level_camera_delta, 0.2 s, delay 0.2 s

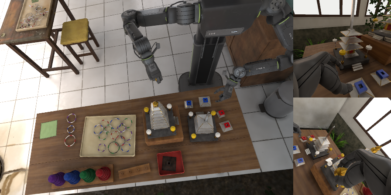R -66 900 520, 0 100 0, 44 0 -90, 18, tips 13 24 104, 20 54 105, 5 55 105, -9 36 47, -18 35 43. L 284 1172 511, -64 77 -1, -2 0 100, 29, tips 13 -11 104, 13 -67 105, 6 -37 63, -8 -33 55, -18 -33 50. Base. Camera 2073, -12 90 41, 99 14 0

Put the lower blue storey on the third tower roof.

R499500500500500500485t501513496i499494498m500493497r500500500l501500500 L483527513500500500501t500500500i500500500m500500499r500500500l501500499 B500500500
